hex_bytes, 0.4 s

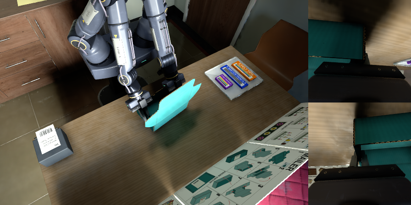R -19 792 413, 35 82 -46, 79 1 62, 9. L 148 821 548, 35 82 -45, 78 0 62, 9. Base. Camera 847, 2 85 53, 100 -2 0

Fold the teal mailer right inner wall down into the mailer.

8A97FA8EC7EE8087F6EEA7FC8068028048087F6C81800800800
